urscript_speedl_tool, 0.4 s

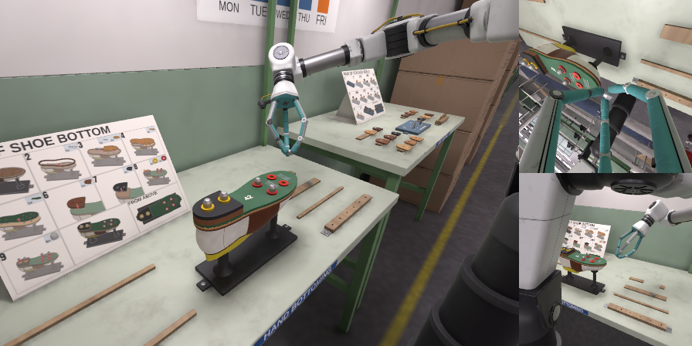R 93 274 684, 7 74 -67, 92 22 34, 11, tips 0 -9 198, 12 5 199, -12 6 199. Base. Camera 482, 2 45 89, 100 -5 0

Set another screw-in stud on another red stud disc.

speedl(in_tool([-0.096, -0.076, 0.030, 0.25, -0.29, -1.22]), a=5)
rq_move(255)
set_thumb([0.000, 0.000, 0.000])
set_index([0.000, 0.000, 0.000])
set_middle([0.000, 0.000, 0.000])
set_base([0.000, 0.000, 0.000])
